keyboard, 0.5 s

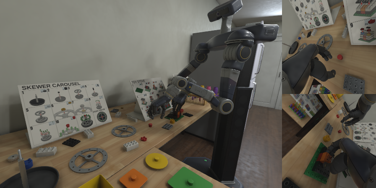R 269 325 916, -17 97 15, -65 0 -76, 25, tips 15 26 124, 23 67 125, 6 67 125, -11 43 56, -22 42 51. L 102 296 740, 1 100 -1, 100 -1 4, 38, tips 15 -20 124, 24 -73 126, 6 -73 125, -10 -40 66, -21 -40 59. Base. Camera 373, 1 21 98, 100 -2 0

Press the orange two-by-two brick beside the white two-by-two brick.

R> a1 f7 i1 x15
